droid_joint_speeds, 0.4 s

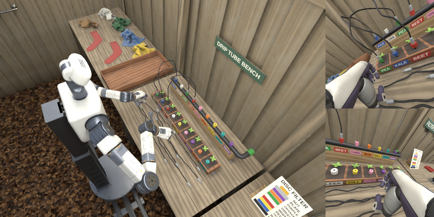R joints 29 57 -58 136 8 -90 104, 453 -223 965, 24 16 -96, 83 -55 11, 11, tips 18 28 107, 17 66 108, 6 43 74, -10 41 66, -21 39 60. L joints 9 31 -46 127 -19 -91 69, 451 157 911, 23 4 -97, -92 -32 -23, 11, tips 17 -29 107, 17 -66 108, 7 -43 74, -10 -40 66, -21 -39 60. Torso joints 785. Base. Camera 92 -844 2204, 28 53 -80, 88 -48 -1

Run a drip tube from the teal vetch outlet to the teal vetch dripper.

[-0.06, 0.28, -0.42, -0.08, -0.26, 0.06, -0.83, 0.88, 0.000, 0.000, 0.000, 0.000, 0.000, 0.000, 0.000, 0.000, 0.000, 0.000, 0.000, 0.000, 0.000, 0.000, 0.000, 0.12, 0.27, -0.22, -0.04, 0.14, -0.15, -0.56, 0.88, 0.000, 0.000, 0.000, 0.000, 0.000, 0.000, 0.000, 0.000, 0.000, 0.000, 0.000, 0.000, 0.000, 0.000, 0.000, 0.002, 0.000, 0.000, 0.000]
